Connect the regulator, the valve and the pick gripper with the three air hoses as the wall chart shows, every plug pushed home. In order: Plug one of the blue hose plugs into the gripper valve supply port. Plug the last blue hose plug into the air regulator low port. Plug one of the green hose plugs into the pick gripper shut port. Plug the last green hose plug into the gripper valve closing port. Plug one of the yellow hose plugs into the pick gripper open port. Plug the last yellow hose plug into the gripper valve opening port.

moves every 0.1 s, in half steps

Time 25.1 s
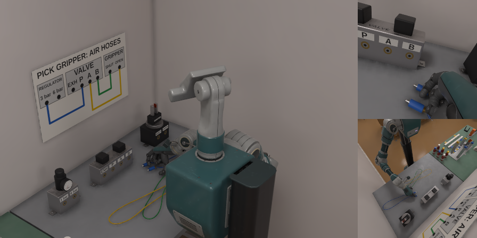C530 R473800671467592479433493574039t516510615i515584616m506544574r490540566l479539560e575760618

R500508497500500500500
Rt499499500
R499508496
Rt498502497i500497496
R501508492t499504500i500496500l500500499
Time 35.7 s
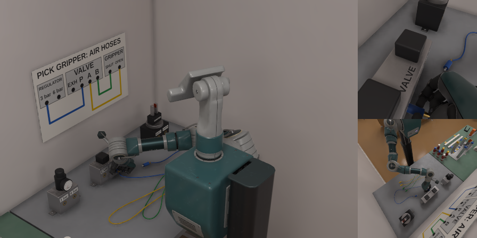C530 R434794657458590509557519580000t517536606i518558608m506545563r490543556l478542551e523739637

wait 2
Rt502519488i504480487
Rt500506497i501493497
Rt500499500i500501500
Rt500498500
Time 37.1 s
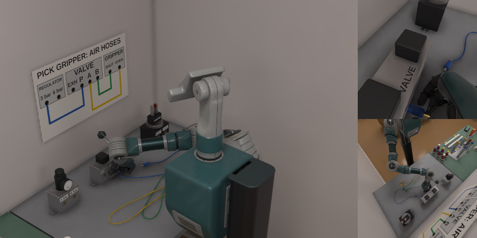C530 R434794657457590509557519580010t517529606i518565607m506544572r490541563l478540556e523739637

Rr500500502
Rm500500502r500500502
Rm500500501l500500501
R500496497r500500502
R505484493r500499501l501500501
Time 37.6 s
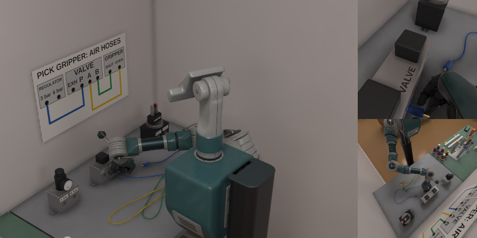C530 R434793657458590509557519580010t517529606i518565608m506544574r490541566l478540558e523739637

R510470490
R517460489500498500500
R525456493500492500500t500498500i500502500l500499501
R534456501498482501500
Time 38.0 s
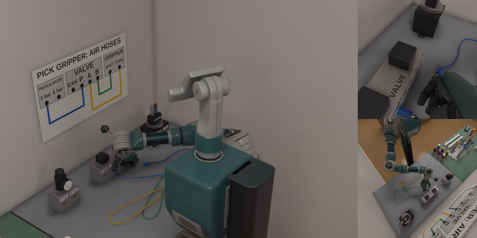C530 R438785656457590507553519582011t517529606i518565608m506544574r490540566l479539559e527736639

R542462515498470501500
R545472531497456500500
R545480544496448501500
R545484551497444502500
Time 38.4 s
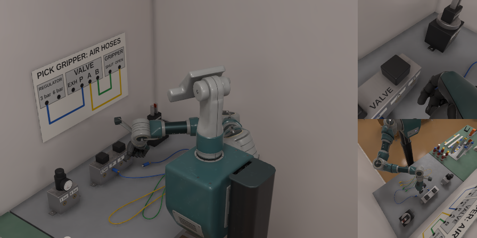C530 R448780663457590491524521595013t517527606i518567608m506544574r490540566l478539559e544729644

R544490552501442502500
R541500549507442502500
R540510547511444504500
R541520546518446506500
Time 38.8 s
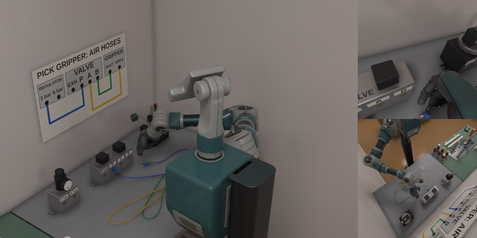C530 R457781674462590478482516597013t517527606i518567608m506544574r490540566l478539559e561724644

R543528545522448508500
R541532542522450508500
R538532539522452508500
R532526534519458508500
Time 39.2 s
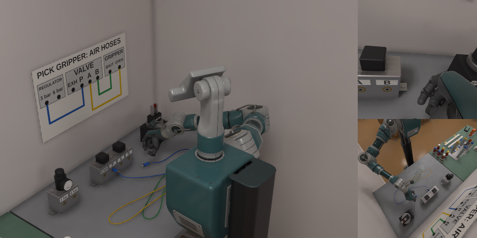C530 R466788683465591479447499585013t517527606i518567608m506544574r490540566l478539559e570722642

R525520526517468505500
R513508513510484503500
hold
hold
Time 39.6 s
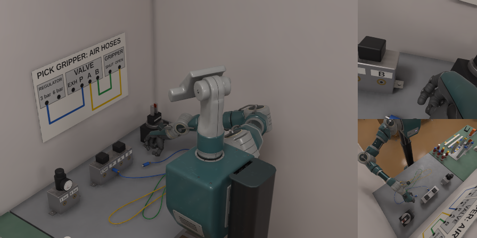C530 R468789686466592481438494579013t517527606i518567608m506544574r490540566l478539559e572722641

hold
R500500497
R499502496
R493514488
R488528481501500502500
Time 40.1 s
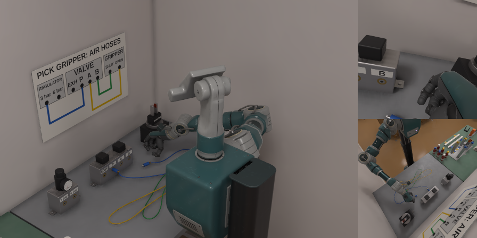C530 R468791685466592481439494579013t517527606i518567608m506544574r490540566l478539559e571722641

R486538478
R486540478
R488536484
R495530491
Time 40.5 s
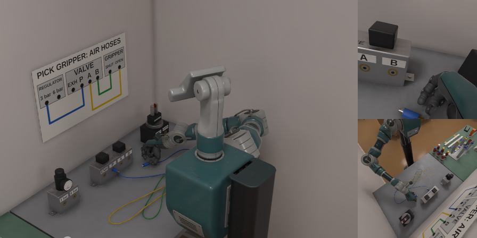C530 R465799682465592481438493578013t517527606i518567608m506544574r490540566l478539559e568727641

R498524494
R500516497
R500508497
hold
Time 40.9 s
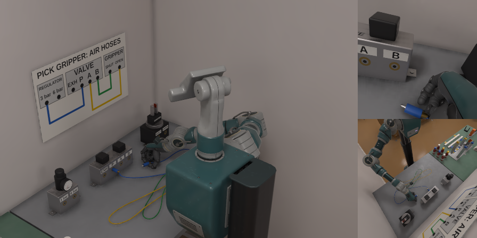C530 R464803682465592481439493579012t518528606i518567608m506544574r490540566l478539559e567728641

hold
Rt499502501i500497500
Rt499502500i500498499
R501506494t500505499i501494498m500500498r500501498l501500498
Rt500509497i502491496m500500497r500500497l501500497
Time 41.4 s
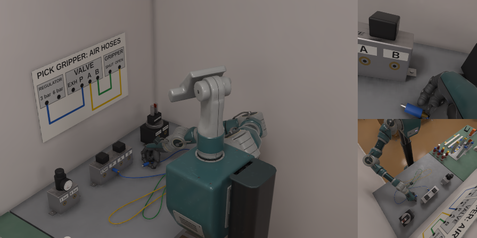C530 R464803682465592481439493579009t519530605i518564607m506544574r490540565l479539559e567729641

Rt500510497i502491496m500500497r500500497
R500502497t500508498i501494497m500500497r500500497l501500497
Rt498494503i498504503m500500503r500500503l500500503
Rt499498501i500499501m500500503r500500503l500500502
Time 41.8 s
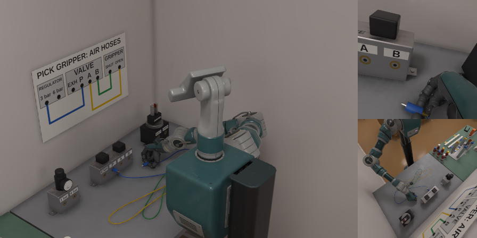C530 R464803682465592481439493579002t519535604i519560606m506544571r490540563l479539556e567729641

Rt499502500i500495499m500500499r500501500l500501500
Rt500507498i502491496r500500497l500500497
Rl501500497
R504496492t500509497i502491496m500500497r500500497l501500498
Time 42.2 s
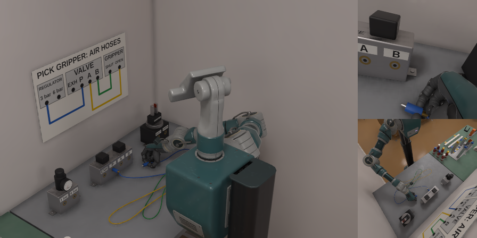C530 R464803682465592481439493579001t519535604i519558606m506544570r491540562l479539556e567729641

R507484487500502500500m500500497r500500497l501501498
R503474475497506500500m500500497l500500498
R493466462496510498500i501492497m500500497r499500497l500500498
R479468448492516496500t501505498i500495498m500500497l500500498
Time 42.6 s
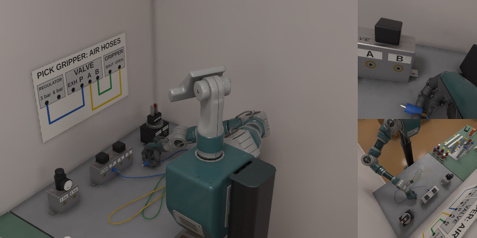C530 R465799677465592481442495581001t518535605i519558607m506544566r491540559l479539553e570727640

R467472439489522496500t501503499i500496499m500500497r500501498l500501498
R455474433488528494500t501505498i500495498m500501498
R450476427488530494500t501506497i501494497r500501499l500501499
R448476424486532496500t500507496i501492496m500501499r499501499
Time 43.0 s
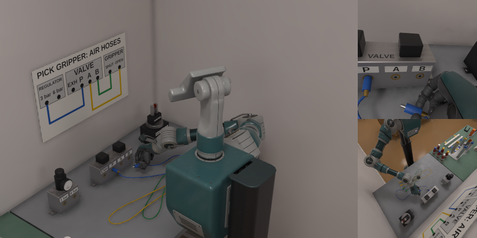C530 R456793664464591480459504591002t518535605i519558608m506544563r491541557l479541552e565731640

R448476424486532496500t500508496l500501499e441522503
R448476424485530494500t501509496i502491495r500501499
R448478424485530494500t501510495i502490495r500502499
R449480423486532496500t502511495
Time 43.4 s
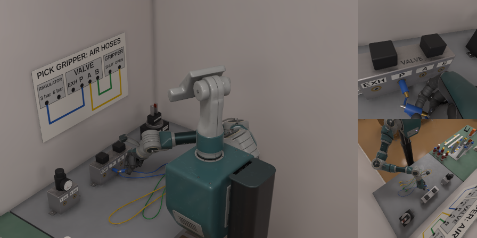C530 R444788648462590478482516597002t518535605i519558608m506545563r490542556l478542551e551737641

R449482423489532496500t501511495i501489495
R451492422492532496500
R450500420495532497500
R450508417498532497500t501509495i502491495
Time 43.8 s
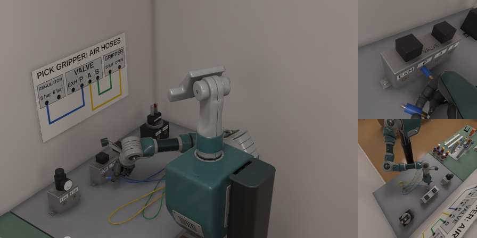C530 R433786632459589482506522597001t518535606i518558608m506545563r490543556l478542551e532743637

R448514414500532497500t501508496i502492496e397508466
R448518411502534499500t501507496i501493496e391486468
R448516411503534500500t501505497i501495497e388474464
R448518411503534498500e386470452
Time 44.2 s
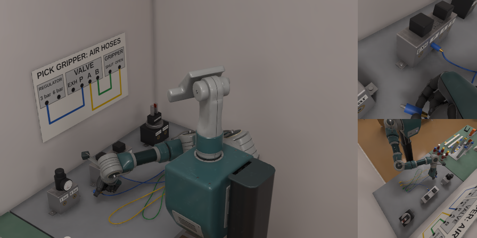C530 R421790614456590493530521593002t518535606i518558608m506545563r490543556l478542551e509742629

R448518411503536498500t501507497i501494497e386468439
R451516419502534499500t501508497i501493497e400468434
R456512431502528499500t501509496i501492496e415470434
R464508447502522499500t501510496i502491495e435472444
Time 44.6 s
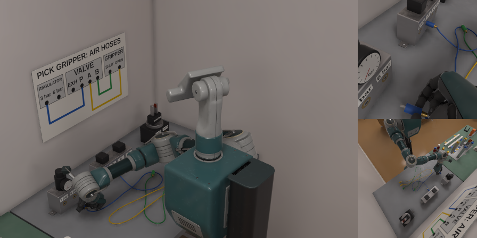C530 R410793598457590506552519583002t519535606i519558609m506545563r490543556l478542551e487736616

R472506464500514500500t501510495i502489494e453478456
R479504483500508500500t501507497i501493496e472480474
R488502497t500505497i500495497
R494498502
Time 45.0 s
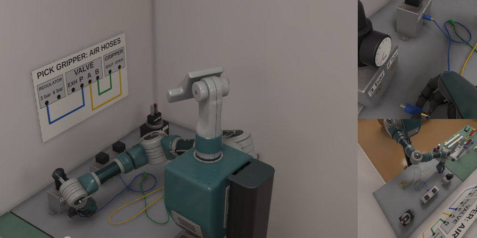C530 R405794594458590510558518579002t518535606i518558608m506545563r490543556l478542551e479732609

hold
Rt501505498
R502500499
hold
hold
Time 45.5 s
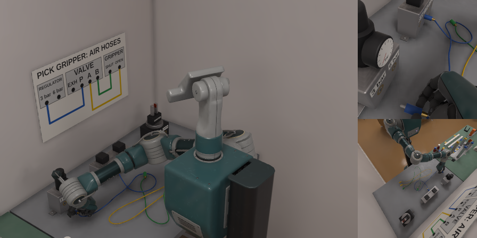C530 R405794594458590509558519579002t518535606i518558608m506545563r490543556l478542551e480732609

hold
R502500499
hold
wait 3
R493500511501502502500
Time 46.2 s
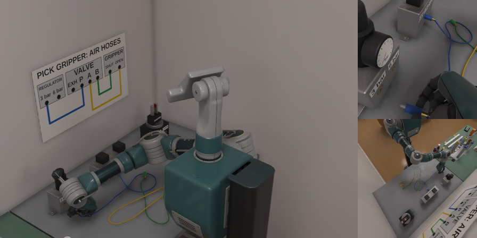C530 R405794594458590509558519579002t518535606i518558608m506545563r490543556l478542551e480732609

R483498524502504503500
R477496529
R475496527502502503500
R480498520
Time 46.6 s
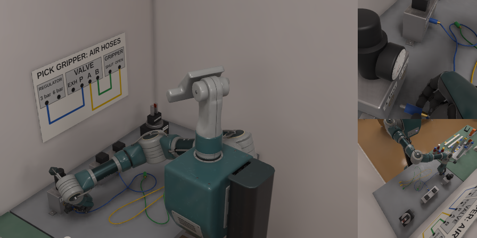C530 R400794600457589511559519578002t518535606i518558608m506545563r490543556l478542551e478730609

R486498511
R489498506500504500500
R491498505500506500500
hold
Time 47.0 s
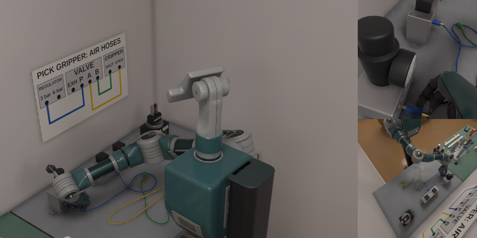C530 R398794602457589513561519577002t518535606i518558608m506545563r490543556l478542551e477730607

R498498501501502502500t502506497
Rt502507497i501493497
Rt502508496i502492496
Rt502509496i502491496
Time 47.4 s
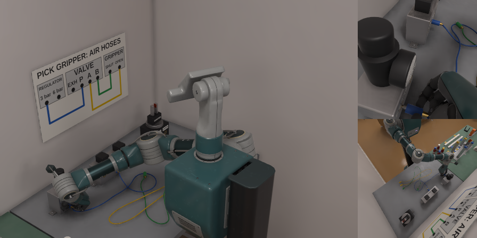C530 R398794602456589513562519577002t518535605i519558608m506545563r490543556l478542551e477730606

Rt502510495i502490495
R498500501500502500500t502514493i502487493l500500501
R495500507500506500500t503522486i504480486m500500501r500500501
R490498510500510500500t505527481i506476481
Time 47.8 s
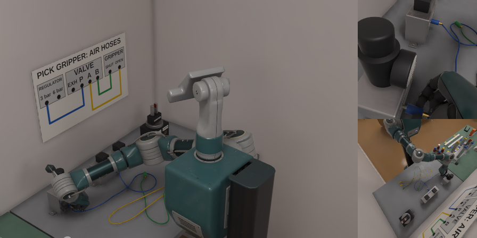C530 R397794602457589514563519575001t517535605i518558608m506545563r490543556l478542551e476730606

R487498513500510500500i506476481
R487498516500510500500i506475481r500500499
R486498518500510500500m500500499
R485498520501508502500t505526482i506474480l500500499
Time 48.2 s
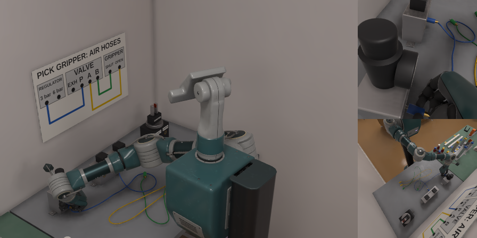C530 R396794603458589516568519571000t516536605i518558608m506545563r490543556l478542551e474730602

hold
hold
hold
hold
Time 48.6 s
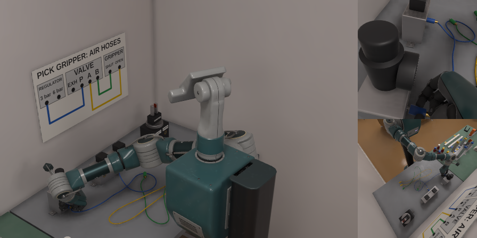C530 R395794603458589517569519570000t513537605i518558608m506545563r490543556l478542551e474730601

hold
R491498517500506500500
R490496520500508500500
R492496519502506499500
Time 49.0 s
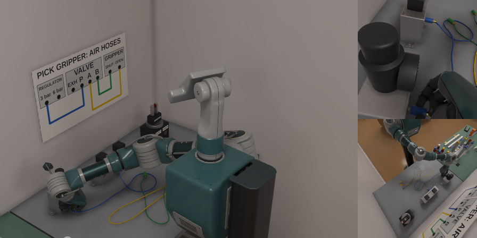C530 R395794604458589518571519568000t512537605i518558608m506545563r490543556l478542551e473730601

hold
R497500512
hold
hold
R501498504501486502500
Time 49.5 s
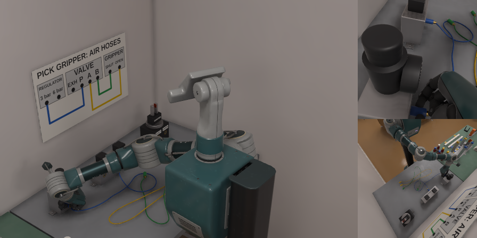C530 R395793604459589518570519568000t512537605i519558608m506545563r490543556l478542551e473730600

R508498497501472502500
R508498494500474500500
R507498492500486500500
Rt506523483i505476482
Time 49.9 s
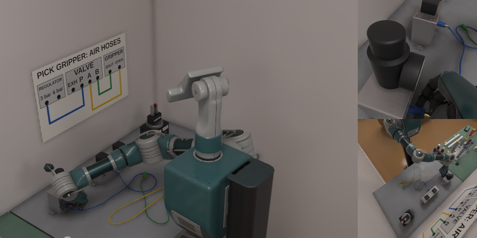C530 R395794604456589512559519578000t515536606i519558608m506545563r490543556l478542551e476729606

Rt505521486i505478485
Rt505523483i505476482
Rt506526480i506475479
hold
hold
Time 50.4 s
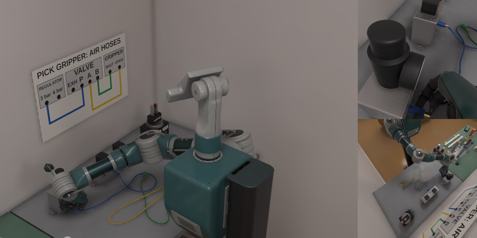C530 R395794604456589512559519578000t516536606i518558609m506545563r490543556l478542551e476729606

R503498498
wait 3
R502498499
Rt505525481i506474479
hold
hold
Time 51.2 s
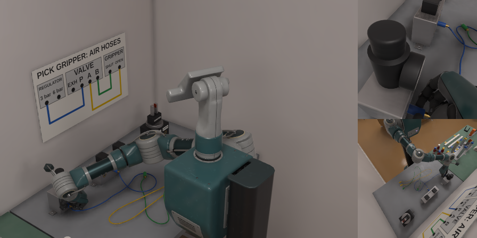C530 R395794604456589512559519578000t515536606i518558609m506545563r490543556l478542551e476729606

Rt503519487i504480486
Rt501506497i501493497
Rt500499500i500501500
Rt500499500
Rt501498500i500502500
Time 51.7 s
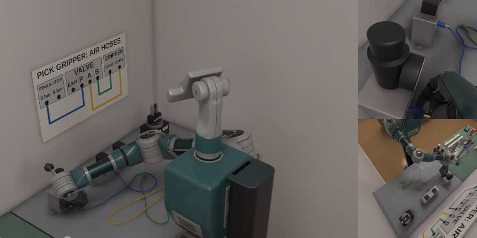C530 R395793604456589512559519578003t515535606i518560609m506545563r490543556l478542551e476729606

Rt501498500i500502500
Rt501494501i499505499m500499502r500499502l500499501
Rt501495500i499505499m500499506r500498504l500499503
Rt501497500i499503499m500500507r500499503l501498506
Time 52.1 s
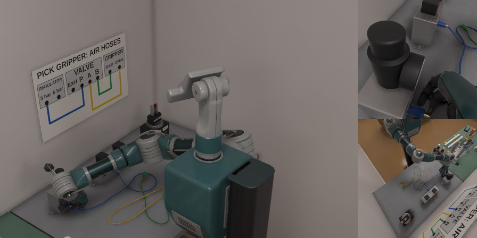C530 R395793604456589512559519578010t516529606i517565608m506544566r490541558l478541553e476729606

Rt501500500m500500506r500499506l501500504
Rt501501500i500499500m500500506r500499505l501500502
Rr500500504l500500502
Rr500500502
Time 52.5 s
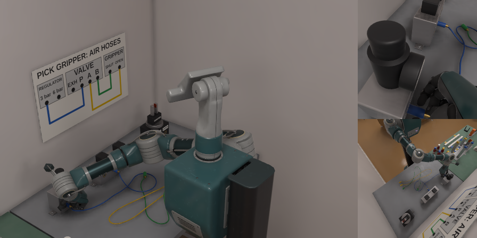C530 R395793604456589512559519578009t517530606i517564608m506544573r490541564l478540557e476729606

Rr500500502
Rm500500501l500500502
R502496496
R505486493r500500501l501500501
R511474491
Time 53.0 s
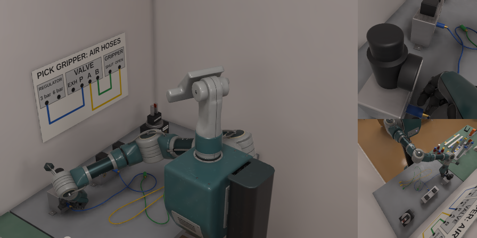C530 R396792603456589512559519578009t517530606i517564608m507544574r490540566l478540559e476728607

R521462491500502500500l501499501
R529456492498504501500t500496500i500503499
R544458504498510501500t499491501i499508500
R558466518498516501500t498487501i499514499e527480545
